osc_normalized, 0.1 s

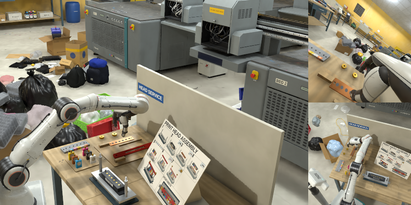R 643 365 79, -6 21 -98, -23 95 22, 48, tips 21 19 176, 21 114 178, 9 62 105, -14 57 94, -30 56 85. Base. Camera 142 -1492 1055, 33 86 -39, 94 -35 3

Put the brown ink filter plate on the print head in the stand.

[-0.004, -0.002, -0.025, 0.000, 0.000, 0.000, 0.30, 0.000, 0.000, 0.000, 0.000, 0.000, 0.000, 0.000, 0.000, 0.000, 0.000, 0.000, 0.000, 0.000, 0.000, 0.000, 0.000, 0.000, 0.000]
